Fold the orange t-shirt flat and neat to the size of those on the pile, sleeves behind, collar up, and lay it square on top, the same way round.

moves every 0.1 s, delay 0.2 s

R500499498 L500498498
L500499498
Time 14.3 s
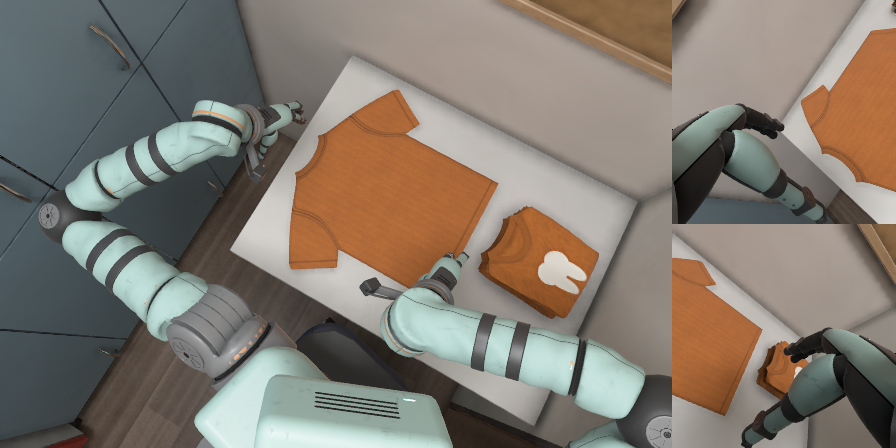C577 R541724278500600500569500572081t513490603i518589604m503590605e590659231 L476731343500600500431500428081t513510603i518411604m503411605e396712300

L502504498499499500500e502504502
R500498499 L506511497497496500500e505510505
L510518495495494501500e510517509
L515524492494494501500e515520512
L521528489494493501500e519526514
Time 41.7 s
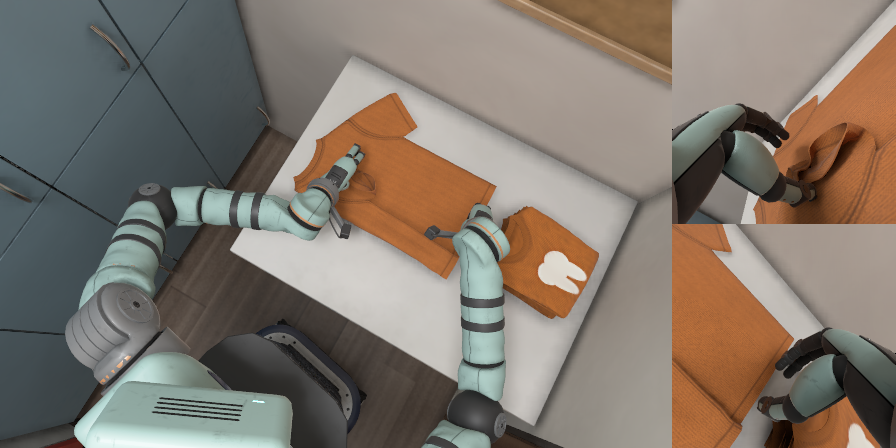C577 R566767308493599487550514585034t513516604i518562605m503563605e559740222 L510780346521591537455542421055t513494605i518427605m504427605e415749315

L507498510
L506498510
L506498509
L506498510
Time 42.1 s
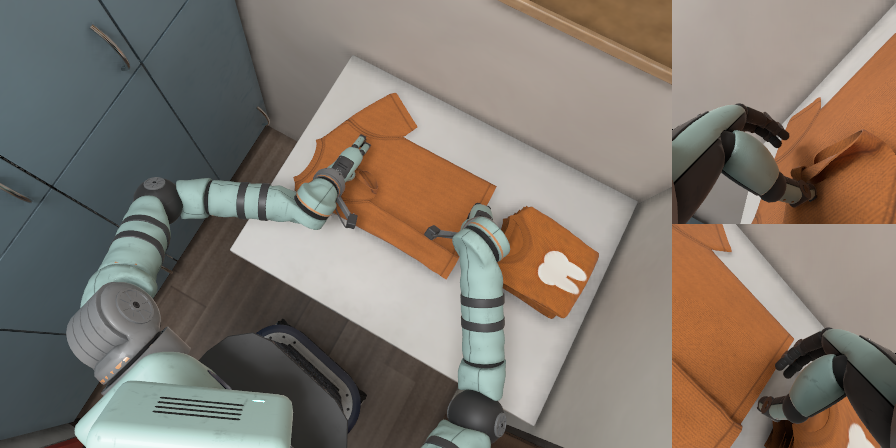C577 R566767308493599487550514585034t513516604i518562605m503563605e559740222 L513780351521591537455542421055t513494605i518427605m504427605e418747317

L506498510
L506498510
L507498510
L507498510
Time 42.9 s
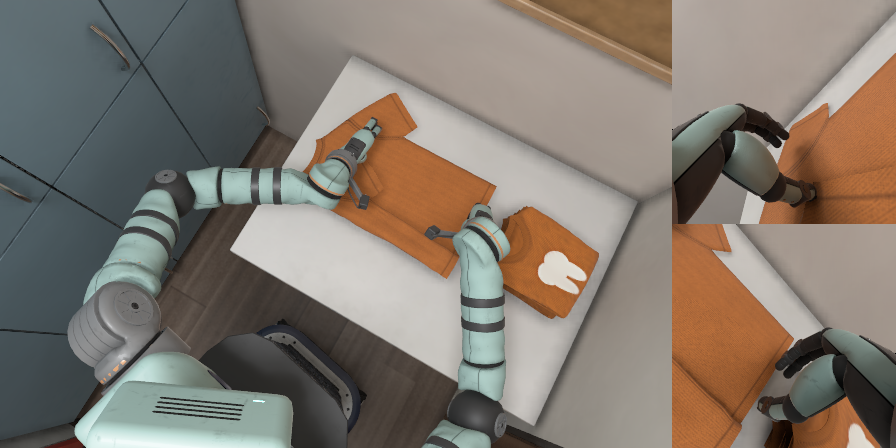C577 R566767308493599487550514585034t513516604i518562605m503563605e559740222 L519780361521591537455542421055t513495605i518427605m504427605e425744320

L503488505495500503500
L502483505492500504500
L503480506490500505500
L503479507490500506500
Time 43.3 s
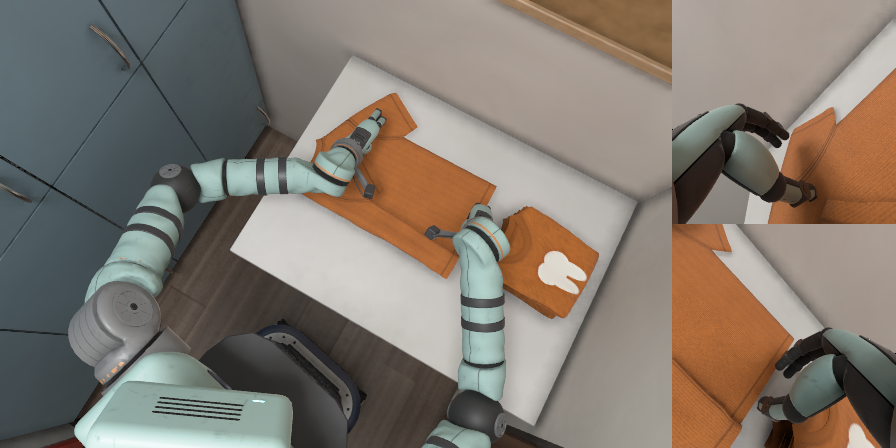C577 R566767308493599487550514585034t513516604i518562605m503563605e559740222 L521776364517594530453534419055t513495605i518427605m504427605e428740322

L503480507490500506500
L502483505491500505500
L502486503494500504500
L501491501497500502500
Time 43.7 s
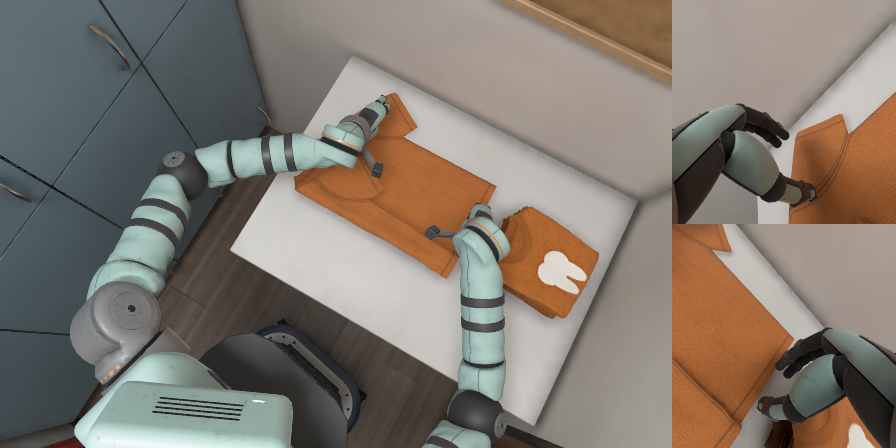C577 R566767308493599487550514585034t513516604i518562605m503563605e559740222 L522769366509598515451518415055t513495605i518427605m504427605e433733325

hold
L499498499
hold
B501500500
B509503498
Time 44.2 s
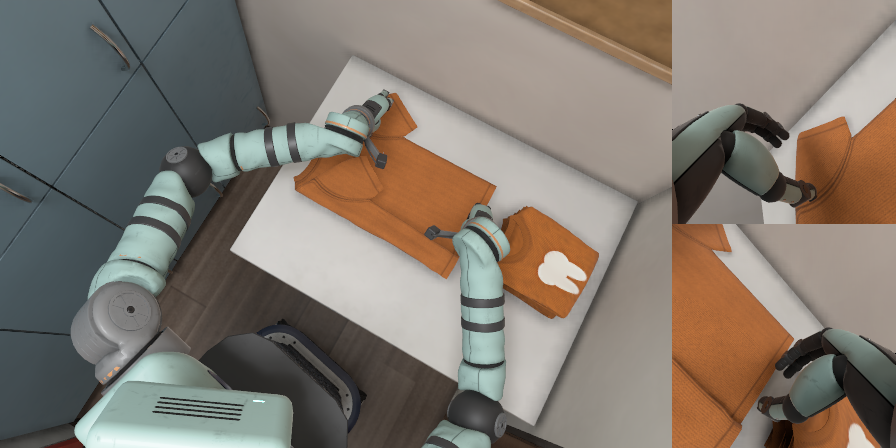C577 R566767308493599487550514585034t513516604i518562605m503563605e559740222 L522767367507599512450514414055t513495605i518427605m504427605e434731326

B522506494
B534509491
B539511490
B536510491
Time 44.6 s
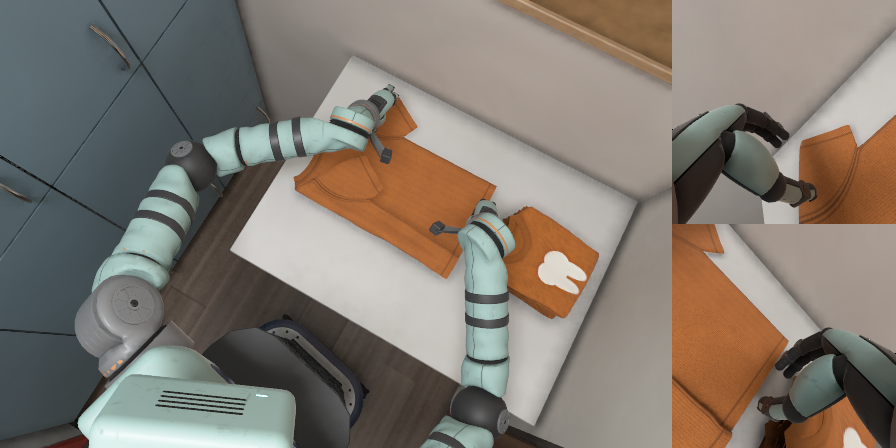C577 R571766313493599488551514585034t513516604i518562605m503563605e563740229 L528766373508599513449515415055t513495605i518427605m504427605e440731334

L499497498500500500500 B525507494
L496492493 B510503498
hold
hold
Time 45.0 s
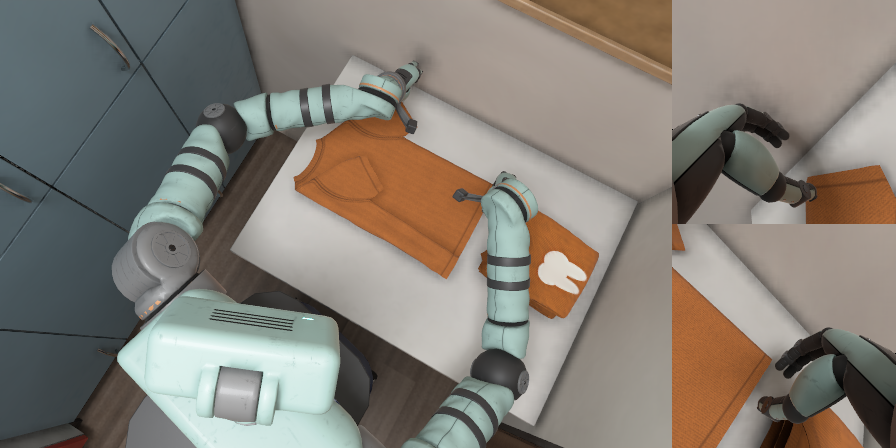C577 R579768324492599487553515584034t513516604i518562605m503563605e568741237 L538768385507599511447513416055t513495605i518427605m504427605e447731345

hold
hold
hold
R500499500
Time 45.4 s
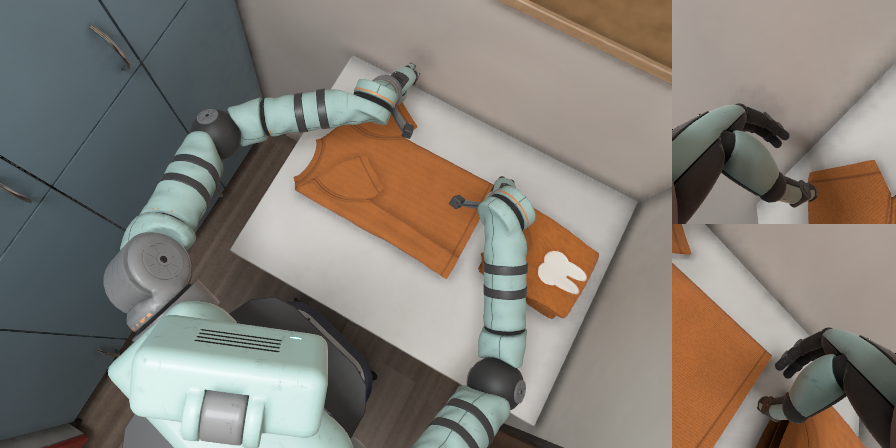C577 R578767322493599488553514584034t513516604i518562605m503563605e568740237 L537766382507599512447514416055t513495605i518427605m504427605e447731344

hold
hold
hold
R501500503501500500500t500502500i500498500m500498500 L499501501499500501500t500497500i500504500m500503500
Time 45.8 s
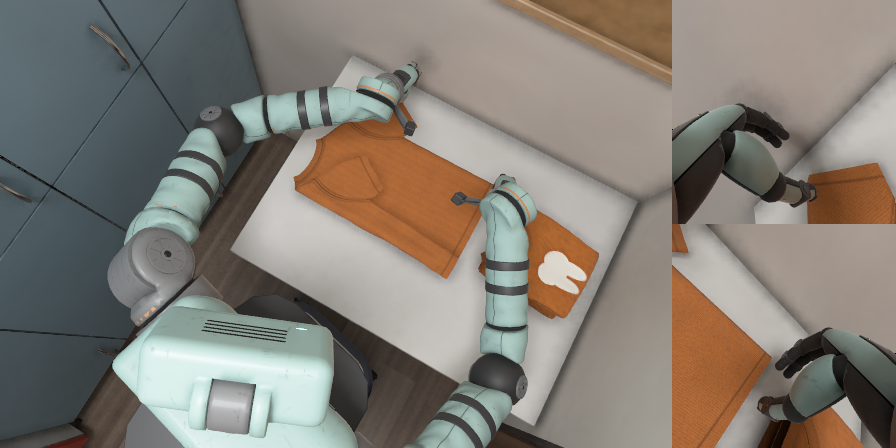C577 R578767322492599488553514584034t513516604i518562605m503563605e568740237 L537767383507599512447514416055t513495605i518427605m504427605e447731345

R502502507502499499500t500505500i500496500 L497504503498500501500t500491500i500510500m500509500
R501504509503499498500t500501500i500498500 L495505503498499501500t500488500i500512500m500512500
R501505511503499498500t500506499i500496499m500497499 L494506503497499502500t500496500i500503500m500501500
R501507511504499498500t500499500i500501500m500499500 L494508503496499502500t501486498i500508499m500504499
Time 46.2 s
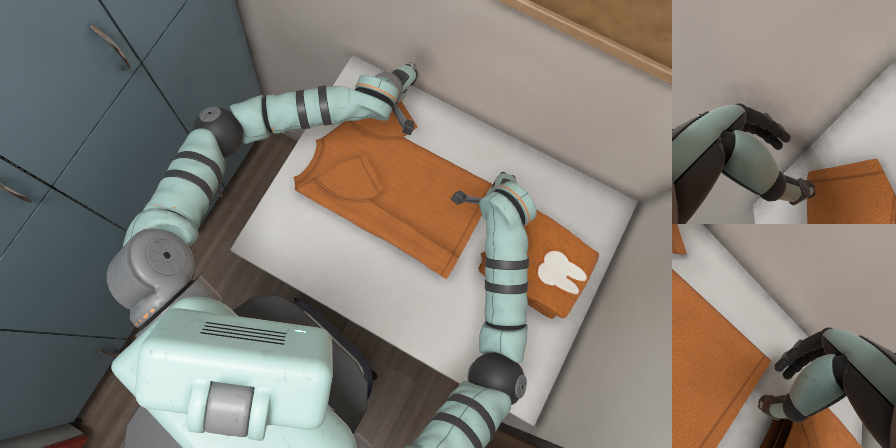C577 R579768325494599490552512584029t513519604i518560605m503561605e568740238 L536769384506599510448512415041t513488605i518435605m504434605e447731345

R502510510504499498500 L495510504496499502500t500498500i500502500m500503500
R502512509504499498500 L495512503496499503500t500499500i500501500m500501500
R502513509505499497500m500501500 L496513502496499503500t500489497i500508498m500505499
R501513507504499498500 L497513501497499502500t499501500i500500501m500502500
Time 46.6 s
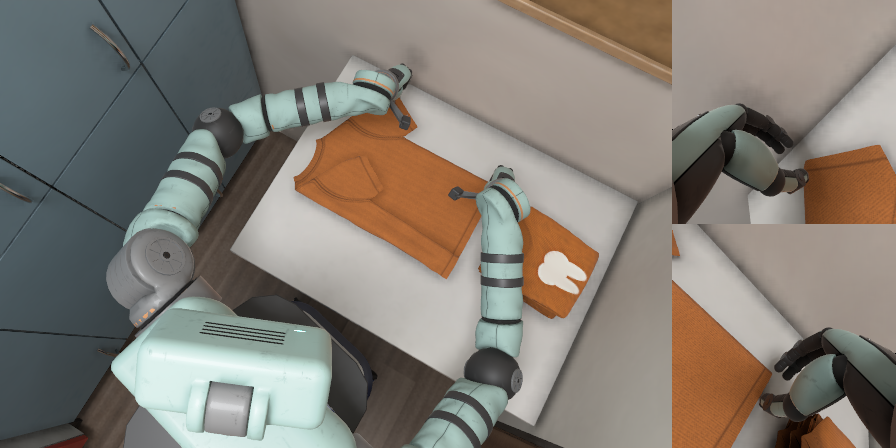C577 R580773331497600495551506586029t513519604i518560605m503560605e566740239 L533774386502600503449504414031t513481604i518439605m504438605e448732344

R500513504503499498500 L498513501498499501500t500494499i500503500
R501513503 L498512500t500506501i500496501
R501513502 L499511499t500504501
R500511500501500500500 L499509499
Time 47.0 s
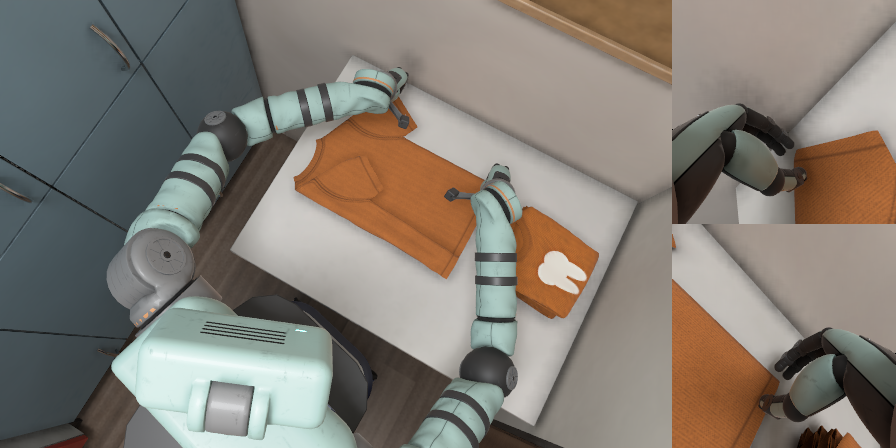C577 R581780334500600499550501586030t513518604i518560605m503561605e564742240 L532781387500600500450500414024t513477604i518442605m504440605e449734343

R500508499 L499507499
R500504499
L500499498
hold
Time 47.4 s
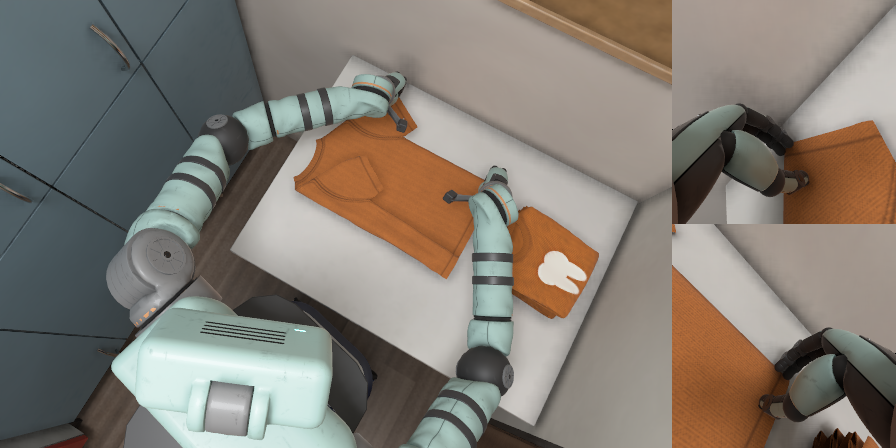C577 R581784335500600500550500586030t513518604i518560605m503561605e563742240 L532784387500600500450500414030t513482605i518440605m504440605e449735342

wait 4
L499497499
hold
L500498499
hold
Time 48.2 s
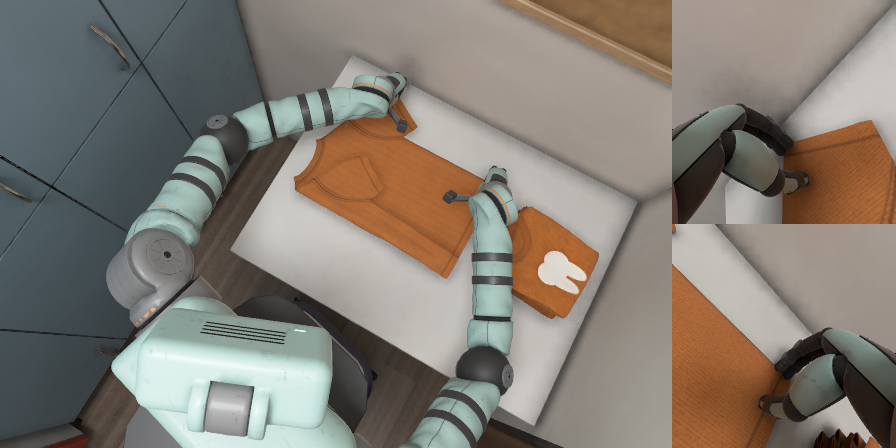C577 R581784335500600500550500586030t513518604i518560605m503561605e563742240 L532784387500600500450500414030t513482605i518440605m504440605e449735342

hold
hold
R499501499 L499500498
R499504498 L499503498
R500504498 L500504499
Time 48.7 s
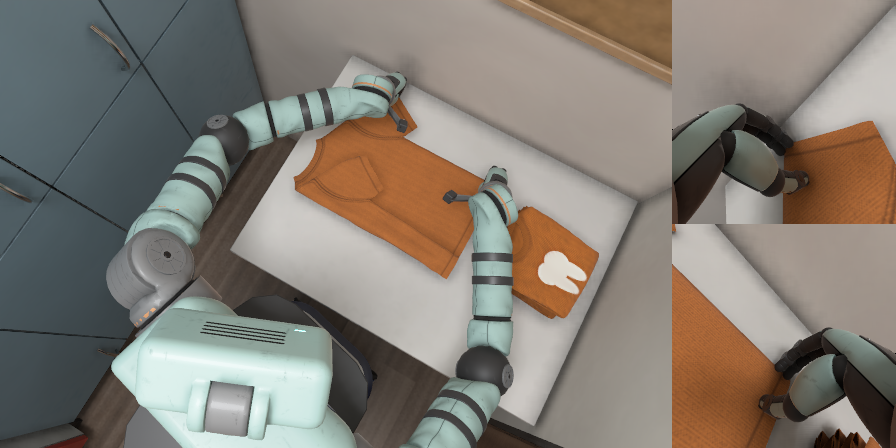C577 R581784335500600500550500586030t513518604i518560605m503561605e563742240 L532784387500600500450500414030t513482605i518440605m504440605e449735342

L500503499
Rt500499501 L500504499
hold
Rt499498501 Lt500501500
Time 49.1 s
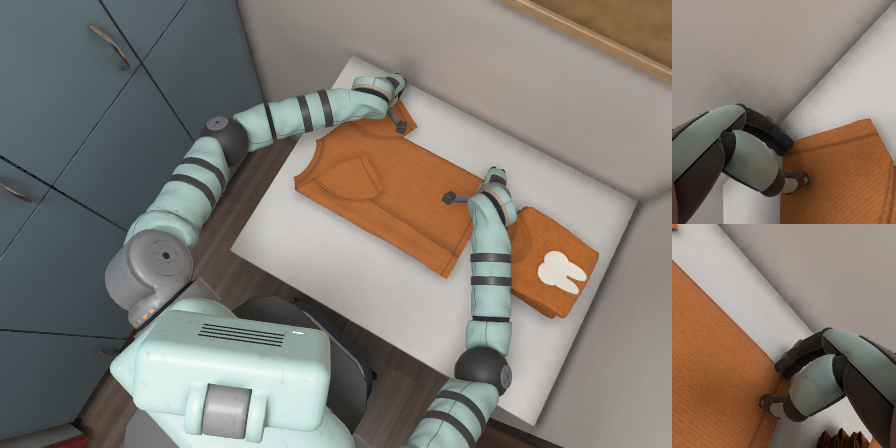C577 R581785334500600500550500587029t513519604i518561605m503561605e563742240 L532785386500600500450500414029t513481605i518439605m504440605e450735342

hold
Rt499497501 L500503499
Rm500500501
hold
Rt499496500 Lt501501500
hold
Rt499499500m500498500 Lt501500500m500501500
R500502498t500504500i500496500m500494500 L499503498t500496500i500504500m500505500
R499502496 L498502497
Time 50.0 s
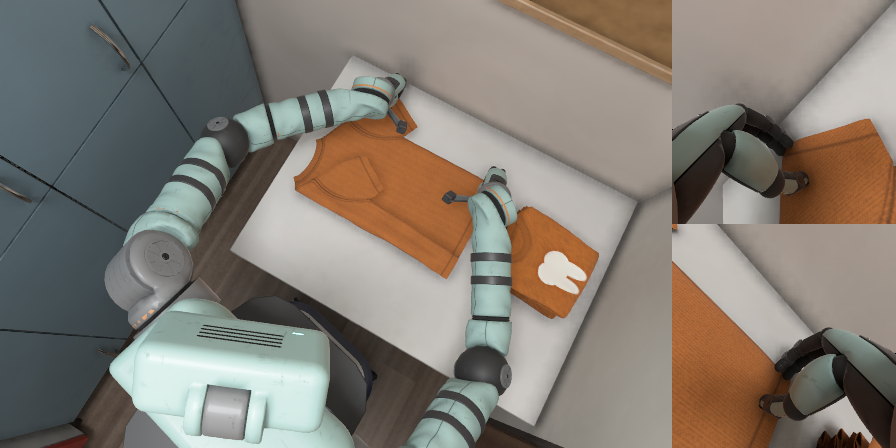C577 R581785335500600500550500587029t513519604i518561605m503560605e563742240 L532785387500600500450500414030t512482604i518440605m504440605e450735342

R499502495t500504500i500496500m500495500 L498503496m500505500
R499502496t500504500i500495500m500495500 L498503496t500496500i500504500m500505500
R498502496t500503500m500495500 L497502496i500504500m500505500
R498502495t500503500i500495500m500495500 L497503495t501497500m500505500
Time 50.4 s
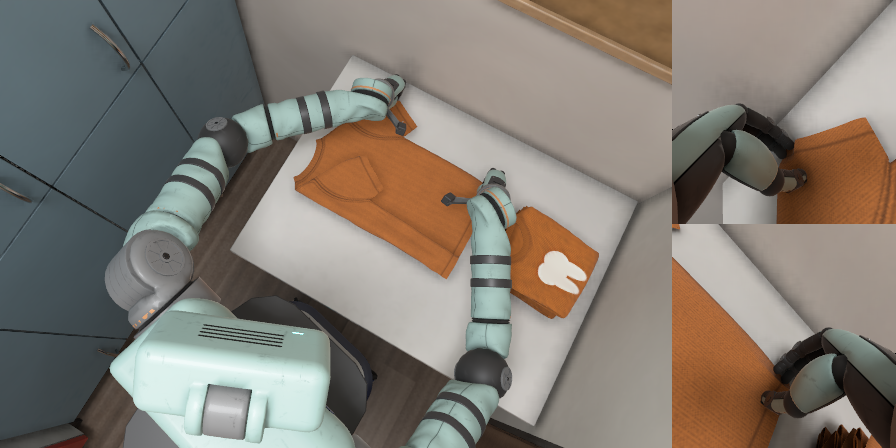C577 R580785333500600500550500586018t513524604i518556605m503554605e563743239 L532785385500600500450501414021t512478604i518443605m504446605e449736342

R498502495t500502500i500495500m500495500 L497503495t500497500i500504500m500505500
R498502496t500502501i500495500m500495500 L497503495i500504500m500505500
R499502496t500502501i500495500m500495500 L498503495t500498501m500505500
R499502495t500502501i500495500m500495500 L498503496t500498501i500503501m500505500
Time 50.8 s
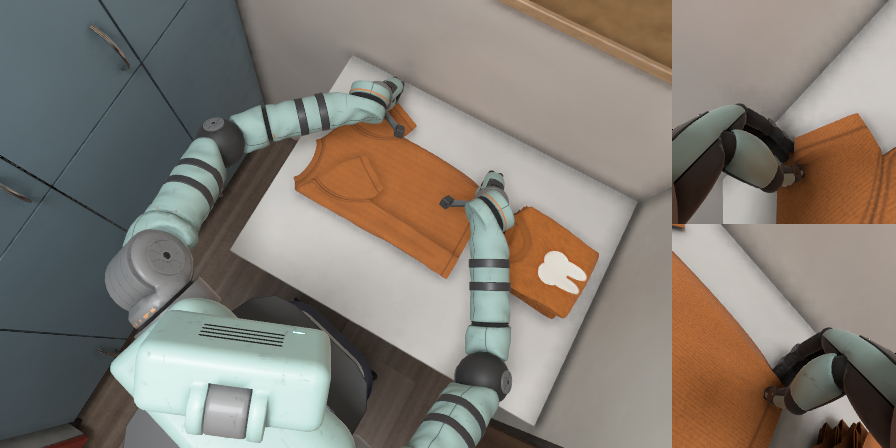C577 R579785332500600500550499587007t513529604i517550605m503547605e563745238 L531785384501600501450501414011t512473604i518448605m504451605e447736342

R499502496t500503500i500495500m500495500 L498503497t500498501i500503501m500505500
Rt499503500i500494500m500495500 L498503497t500497500i500504500m500505500
R500502498t499504500i500494499m500494500 Lt500496500i500506500m500505500
Rt500505500i500493498m500499499 Lt500496500i500506500m500505500
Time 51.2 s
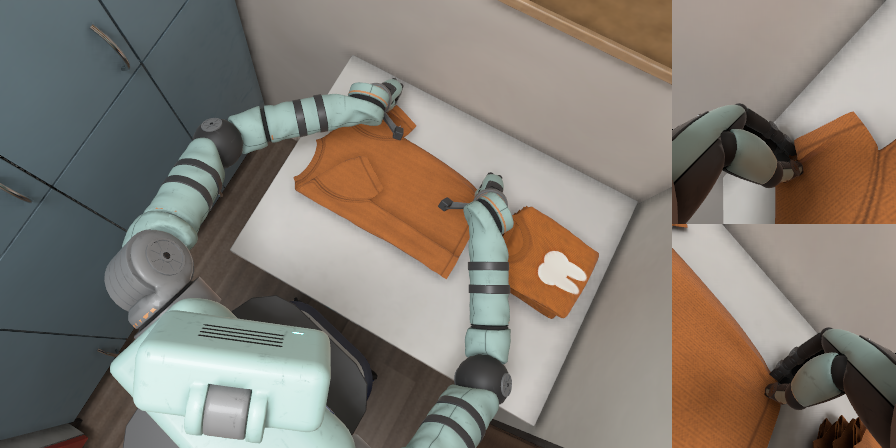C577 R579785331500600500550499586001t513531605i518546606m503543606e564745237 L530785383501600501450501414003t513470604i517452605m504457606e446737342

Rt501510497i499492497m500496498 Lt500495500i500505500m500504500
Rt502523490i498484493m501491495 Lt500494500i500507498
Rt504533482i497477488m501487493 Lt500495499i500504499m500503499
Rt504534481i497476487m502487493 Lt502481493i499513495m500508496
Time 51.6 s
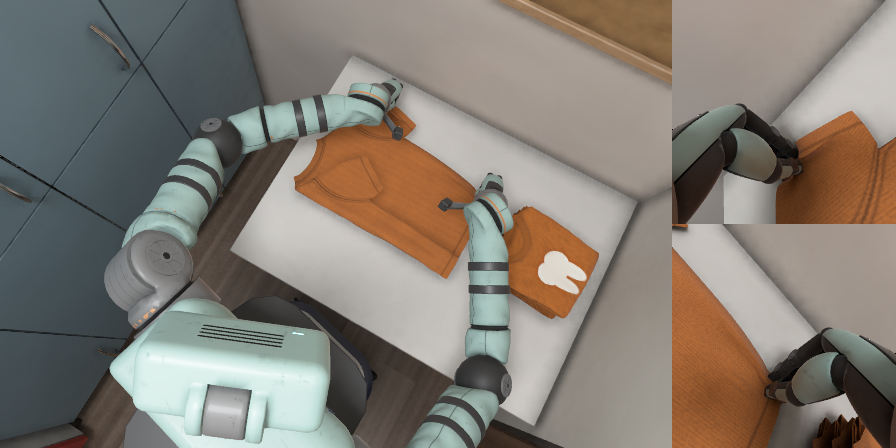C577 R579785331500600500550500586000t513531605i518544606m503542606e564745237 L530785383500600501450501414000t513469606i518456606m504459606e446737342

Lt504470485i497521490m501512493
Lt505464480i496525487m502514492
Lm502511493
Rt505534481 Lt504464480
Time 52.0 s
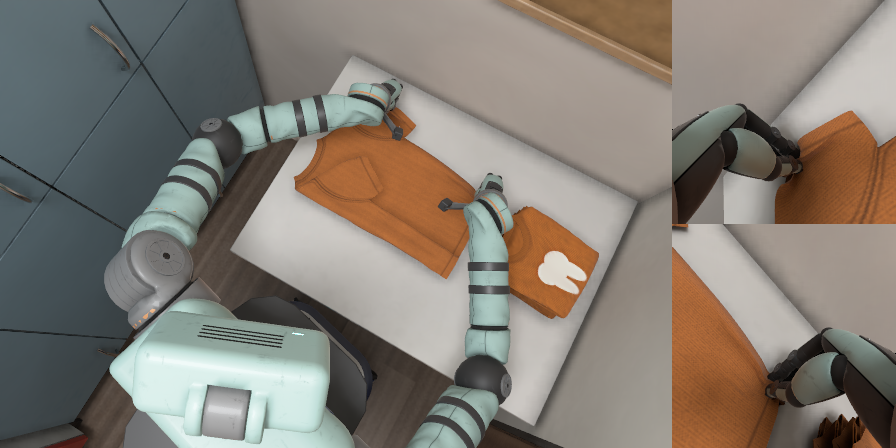C577 R579785331500600500550500587000t513532605i518543606m503541606e564745237 L530785383500600500450500414000t513468605i519458605m503463605e446737342

R501501499m502488493 L499502498
R500500498501500499500 L498498496
R500499498502500499500 L497494494501500500500
R499498497503500499500 L496490492
R498497496503500498500 L495486490501500499500
